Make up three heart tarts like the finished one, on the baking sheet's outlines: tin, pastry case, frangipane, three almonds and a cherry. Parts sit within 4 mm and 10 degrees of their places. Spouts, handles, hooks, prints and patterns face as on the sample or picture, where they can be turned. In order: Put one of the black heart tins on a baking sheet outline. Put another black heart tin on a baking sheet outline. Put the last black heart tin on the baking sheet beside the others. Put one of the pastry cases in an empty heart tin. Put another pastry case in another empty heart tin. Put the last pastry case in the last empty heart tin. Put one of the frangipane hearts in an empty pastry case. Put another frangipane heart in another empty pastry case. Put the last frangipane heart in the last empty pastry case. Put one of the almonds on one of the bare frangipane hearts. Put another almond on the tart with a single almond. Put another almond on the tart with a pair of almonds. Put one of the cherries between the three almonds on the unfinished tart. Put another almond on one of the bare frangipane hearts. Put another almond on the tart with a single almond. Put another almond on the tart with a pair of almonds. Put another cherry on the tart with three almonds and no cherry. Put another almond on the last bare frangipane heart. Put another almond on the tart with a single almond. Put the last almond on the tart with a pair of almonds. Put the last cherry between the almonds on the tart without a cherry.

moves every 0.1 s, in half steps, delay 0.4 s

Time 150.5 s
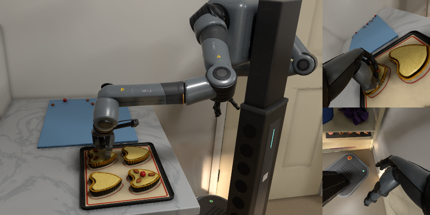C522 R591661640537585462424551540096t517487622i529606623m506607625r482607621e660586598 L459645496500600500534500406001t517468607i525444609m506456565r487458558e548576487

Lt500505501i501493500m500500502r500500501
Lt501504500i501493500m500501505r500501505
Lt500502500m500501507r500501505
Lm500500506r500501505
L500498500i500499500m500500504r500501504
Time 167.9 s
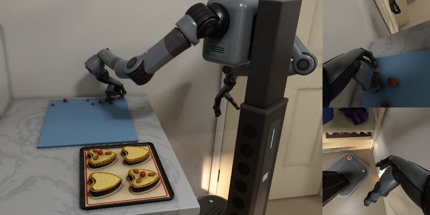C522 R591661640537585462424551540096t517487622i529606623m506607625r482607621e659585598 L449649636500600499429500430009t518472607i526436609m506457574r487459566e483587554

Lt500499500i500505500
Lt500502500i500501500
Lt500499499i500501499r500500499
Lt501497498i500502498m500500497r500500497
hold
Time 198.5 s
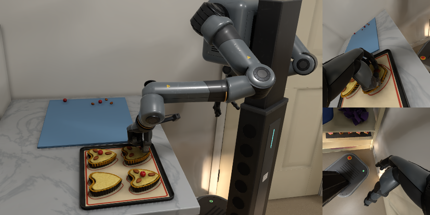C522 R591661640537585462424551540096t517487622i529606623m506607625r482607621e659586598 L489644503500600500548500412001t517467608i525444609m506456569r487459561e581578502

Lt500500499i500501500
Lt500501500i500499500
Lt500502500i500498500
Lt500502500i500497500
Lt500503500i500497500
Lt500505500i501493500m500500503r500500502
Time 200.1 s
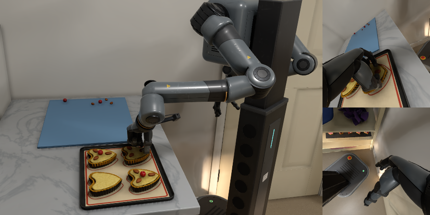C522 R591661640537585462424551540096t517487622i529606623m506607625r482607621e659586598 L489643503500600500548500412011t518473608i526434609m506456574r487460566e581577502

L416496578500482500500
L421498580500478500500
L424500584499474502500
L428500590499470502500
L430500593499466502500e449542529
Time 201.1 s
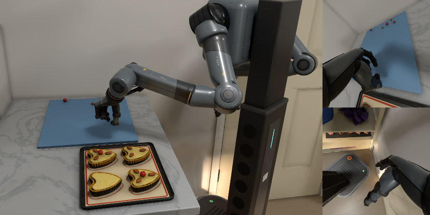C522 R591661640537585462424551540096t517487622i529606623m506607625r482607621e660586598 L454634538501600500574499432011t518473608i526434609m506456574r487460567e558595507

L461500608499464502500e450530574
L466500608499464502500e444516555
L472502608500464500500e443512557
L478502611500464500500e439508556
L483500613499468502500e440504563
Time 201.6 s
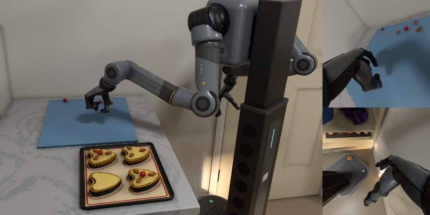C522 R591661640537585462424551540096t517487622i529606623m506607625r482607621e660586598 L439634568501600500593499464011t518473608i526434609m506456574r487460567e540609528

L486502612499472502500e439498560
L490506612500476500500e445494567
L494512603500480500500e454490562
L500518590502484501500e459488550
L501522564502490501500e473492534
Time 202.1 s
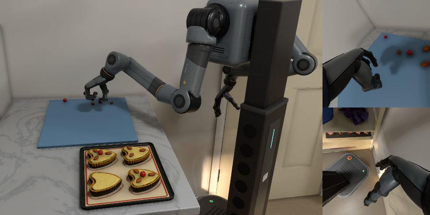C522 R591661640537585462424551540096t517487622i529606623m506607625r482607621e660586598 L432634598500600500600500495011t518473608i526434609m506456574r487460567e524610544

L501522536500494500500e489496524
L502516514e499498513
L500508504502498501500e501500503
L500502500
hold
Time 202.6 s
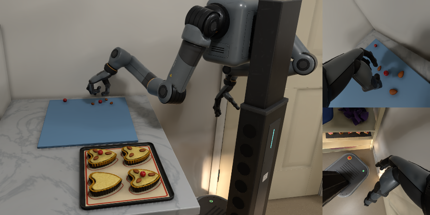C522 R591662640537585462424551540096t517487622i529606623m506607625r482607621e659586598 L431638620500600500600500509011t518473608i526434609m506456574r487460567e515608555

hold
hold
L500508500
L501516498
L501526498
L501532498
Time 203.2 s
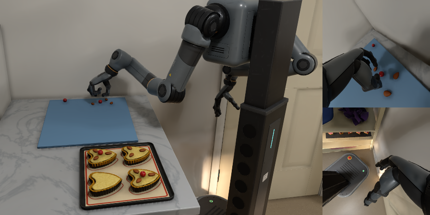C522 R591661640537585462424551540096t517487622i529606623m506607625r482607621e659586598 L431640622500600500599500511011t518473608i526434609m506456574r487460567e515608557

L500526500
L500516500
L500506500
L500502500
hold
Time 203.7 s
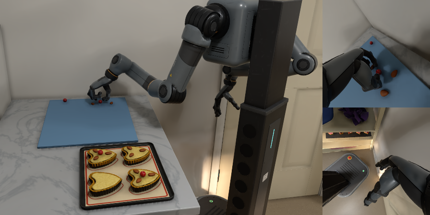C522 R591661640537585462424551540096t517487622i529606623m506607625r482607621e659586598 L431647622500600500599500511011t518473608i526434609m506456574r487460567e516609556

hold
Lt500497500i500503500
Lt500495500i500505500
Li500505500
Li500505500
Lt500501500i500502500
Lt500501499i500502499m500500499r500500499
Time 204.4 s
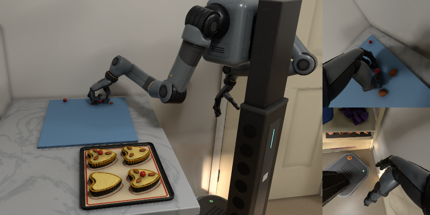C522 R591661640537585462424551540096t517487622i529606623m506607625r482607621e659586598 L431647622500600500599500511009t518472608i526436609m506456574r487460567e516609556

Lm500500497r500500497
Lt500498499i500503499
Lt500497499m500500497r500500497
Lm500500497
Lr500499498
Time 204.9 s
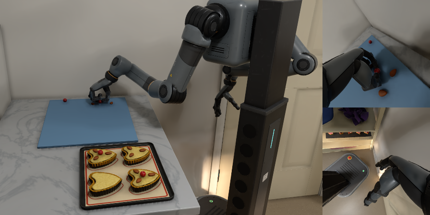C522 R591661640537585462424551540096t517487622i529606623m506607625r482607621e659586598 L431647622500600500599500511005t517470608i525440609m506456574r487460566e516609556

hold
Li500502499
hold
hold
hold
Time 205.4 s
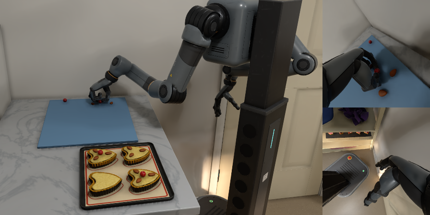C522 R591661640537585462424551540096t517487622i529606623m506607625r482607621e659586598 L431647622500600500599500511004t517469607i525442609m506456569r487459562e516609556

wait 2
L500490500
L499476497
L500456487500502500500t501498500
L497442468
L496448437500506500500i500502499
L497466406501510498500
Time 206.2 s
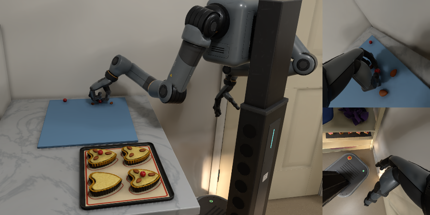C522 R591661640537585462424551540096t517487622i529606623m506607625r482607621e659586598 L431645622500600500599500511003t517469607i525442609m506456569r487459562e516609556

L499482387500516500500t500497499e524500410
L503492384500520500500e530494402
L507498384500524500500
L513500387500526500500
L518500389500530500500
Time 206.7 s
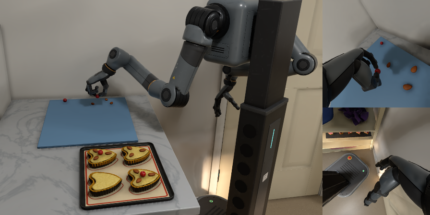C522 R591661640537585461424551540096t517487622i529606623m506607625r482607621e659586598 L431634603500600500600500503003t518469608i525442609m506456569r487459562e519609542

L524500390500534500500
L529498390500536500500
L533498390501538498500
L539500392501538498500
L546500396500536500500
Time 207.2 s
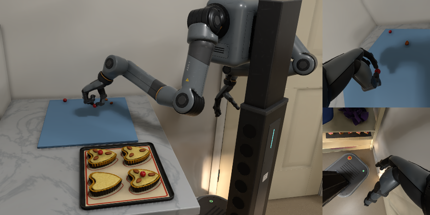C522 R591661640537585461424551540096t517487622i529606623m506607625r482607621e659586598 L435634572500600500597500477003t517468608i525442609m506456569r487459562e532603516

L551500400500536500500
L554498402500538500500
L560498402501538498500e552420454
L563500406501536498500e559456483
L568500410500534500500e566498515
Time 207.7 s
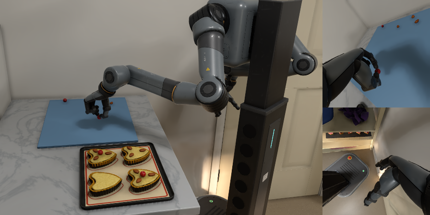C522 R591661640537585461424551540096t517487622i529606623m506607625r482607621e659586598 L445634546500600500585500448003t517468608i525442609m506456569r487459562e545589497

L572500415500532500500e566524535
L577502419501528498500e560532543
L580508422500524496500e551536548
L575512433500518496500e539536549
L562514447501514498500e528532544
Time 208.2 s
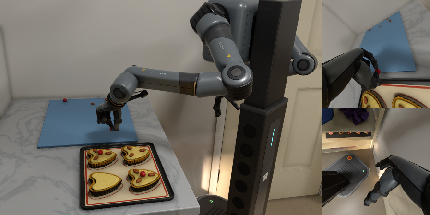C522 R591661640537585462424551540096t517487622i529606623m506607625r482607621e659586598 L461634521499600500563501423003t517468608i525442609m506456569r487459562e561574489

L544518467501510498500e516520527
L525518483499506497500
L510512493
hold
L501502503501500498500
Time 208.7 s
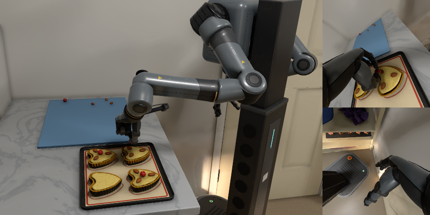C522 R591661640537585462424551540096t517487622i529606623m506607625r482607621e659586598 L481636502499600500548501412003t517468608i525442609m506456569r487459562e575583502

hold
hold
hold
L500506500
L499514502
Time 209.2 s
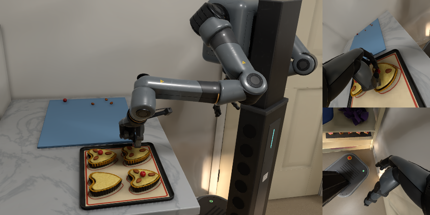C522 R591661640537585462424551540096t517487622i529606623m506607625r482607621e659586598 L482638501500600500547500412003t517468608i525442609m506456569r487459562e575583502

L499522502
L499524502
L499518502
L500510500
L500506500
hold
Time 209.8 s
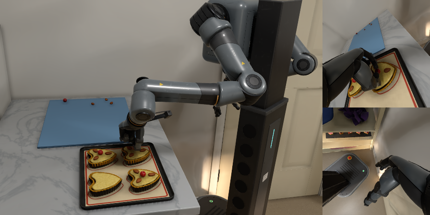C522 R591661640537585462424551540096t517487622i529606623m506607625r482607621e660586598 L482642501500600500547500412003t517468608i525442609m506456569r487459562e574584503

hold
hold
hold
Lt501499500i500501500
Lt500500499i500501500
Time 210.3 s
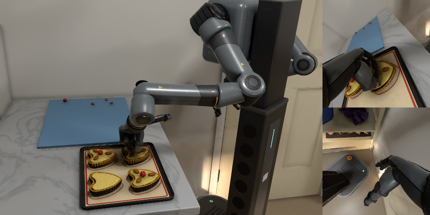C522 R591661640537585462424551540096t517487622i529606623m506607625r482607621e660586598 L482643502500600500547500412003t517468607i525442609m506456569r487459562e574585503

Lt500501500i500499500
Lt500502500i500498500
Lt500503500i500497500
Lt500504500i500496500
Li501494500m500500503r500501502
Lm500500504r500501504
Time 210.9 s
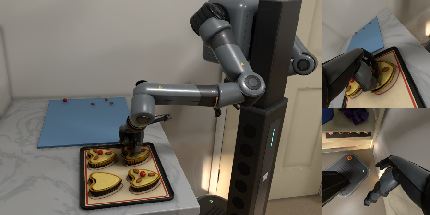C522 R591661640537585462424551540096t517487622i529606623m506607625r482607621e659586598 L482643502500600500547500412004t517469607i525441609m506456569r487459562e574585503

Lm500500504
Lm500500503r500500503
L500494500
L500484500
L492472507
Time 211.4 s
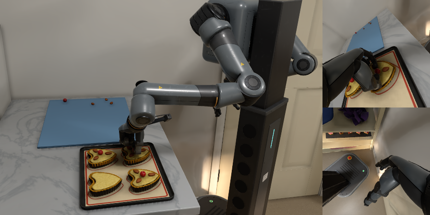C522 R591661640537585462424551540096t517487622i529606623m506607625r482607621e659586598 L482643502500600500547500412011t517473607i526435609m506456572r487460564e574585503

L479460521
L459462541500496500500
L441474561500492500500
L431486578500488500500
L430496585500484500500
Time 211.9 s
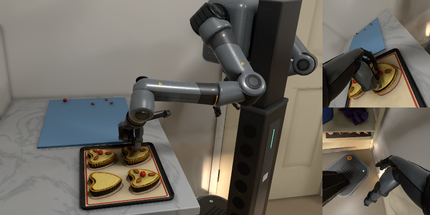C522 R591661640537585462424551540096t517487622i529606623m506607625r482607621e659586598 L481639503500600500547500412011t517473607i526434609m506456574r487460566e574584503

L435500589500480500500
L440500591500476500500e458540529
L443498595499474502500e460544539
L447500597499470502500
L452502599499468502500
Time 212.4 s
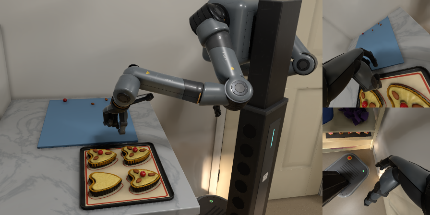C522 R591661640537585462424551540096t517487622i529606623m506607625r482607621e660586598 L463634523501600500558499418011t517473607i526434609m506456574r487460566e562590503

L458502602502466501500
L464500602500466500500
L469500605500466500500e464530549
L475500607499466502500e464524545
L479502607499468502500e459520541
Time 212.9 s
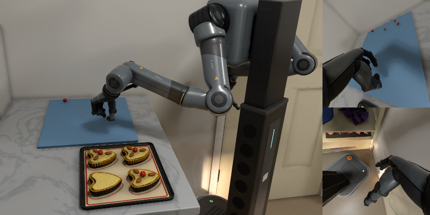C522 R591661640537585462424551540096t517487622i529606623m506607625r482607621e660586598 L450634547501600500576499435011t517473607i526434609m506456574r487460566e554600512

L486502606499468502500e459518550
L491500606500466500500e456516548
L495500610500468500500e454514556
L501502608499472502500e452508553
L507504609500474500500e446504546
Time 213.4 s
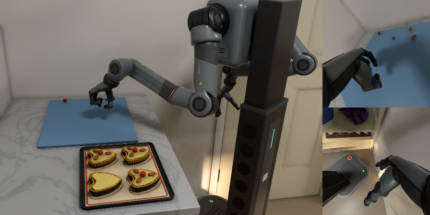C522 R591661640537585462424551540096t517487622i529606623m506607625r482607621e660586598 L442634578500600500594500465011t517473607i526434609m506456574r487460566e541609528

L510508606500478500500e449500549
L510516597500482500500e458498549
L513524581500486500500e463496538
L512526556500490500500e478498525
L507524528502494501500
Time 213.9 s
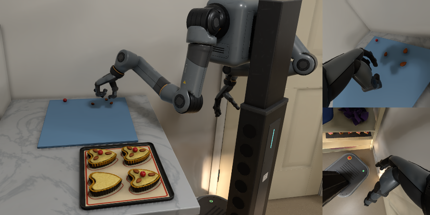C522 R591661640537585462424551540096t517487622i529606623m506607625r482607621e660586598 L443635608500600500600500490011t517473607i526434609m506456574r487460566e527611542

L502518510502496501500
hold
L500502500
hold
hold
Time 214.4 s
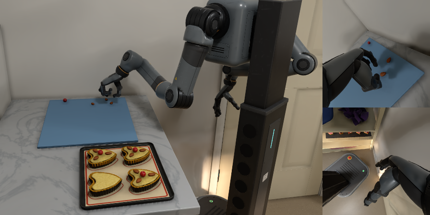C522 R591661640537585462424551540096t517487622i529606623m506607625r482607621e659586598 L445641621500600500600500499011t517473607i526434609m506456574r487460566e522610548

hold
L500508500
L500516500
L502526501
L502532501
L501528498
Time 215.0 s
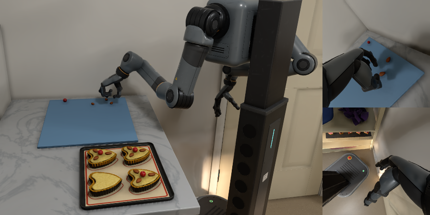C522 R591661640537585462424551540096t517487622i529606623m506607625r482607621e659586598 L445642621500600500600500499011t517473607i526434609m506456574r487460566e523610549

L501516498
L500506500
L500502500
hold
hold
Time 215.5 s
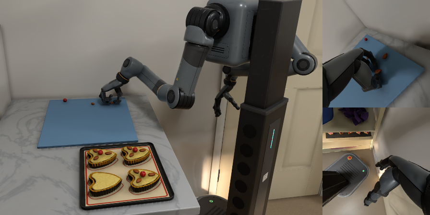C522 R591661640537585462424551540096t517487622i529606623m506607625r482607621e659586598 L445648621500600500600500499011t517473607i526434609m506456574r487460566e524611548

Lt500495500i499505500
hold
Li499505500
Li499505500
Li499505500
Lt500499500i499505500
Lt500497500i499505500
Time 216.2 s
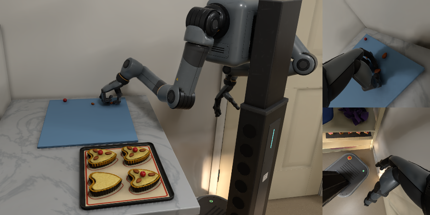C522 R591661640537585462424551540096t517487622i529606623m506607625r482607621e659586598 L445649621500600500600500499006t517470607i525438609m506456574r487460566e524611548

Lt500501500i500501500
Lt501498499i500502498m500500499r500500499
Lt501497498i500503497m500500497r500500497
Lt501495499i500504498
Lm500500497r500500497
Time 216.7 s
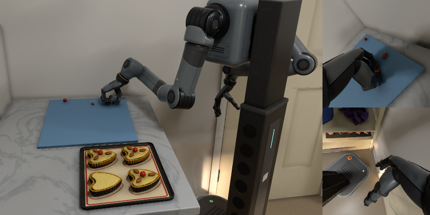C522 R591661640537585462424551540096t517487622i529606623m506607625r482607621e659586598 L445649621500600500600500499001t517468608i525444610m506456574r487460566e524611548

Lm500500497r500500497
Lm500500497r500500497
Lm500500497r500500497
L500496500
L500486500m500500497r500499498
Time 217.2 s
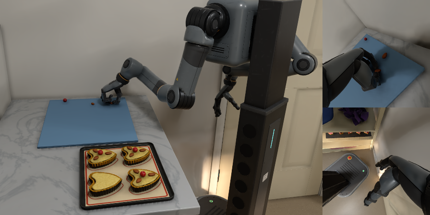C522 R591661640537585462424551540096t517487622i529606623m506607625r482607621e659586598 L445649621500600500600500499001t517467607i525444609m506456571r487460563e524611548

L500468496
L501448489
L504440467501502498500
L509448434501506498500
L512464407500508500500e527494422
